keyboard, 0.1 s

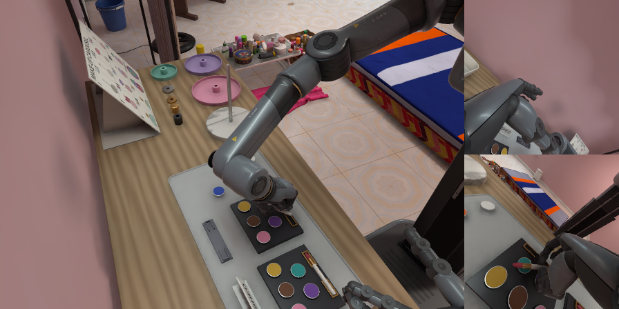R 78 719 511, -4 100 -4, 82 5 56, 0, tips 17 36 107, 25 54 109, 6 45 63, -14 43 57. L 189 436 215, -61 -7 79, 79 -16 59, 96, tips 17 13 122, 29 -106 123, 6 -107 125, -18 -107 121. Camera 1544, -3 71 70, 100 4 0

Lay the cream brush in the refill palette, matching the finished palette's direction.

R> d4 w1 e4
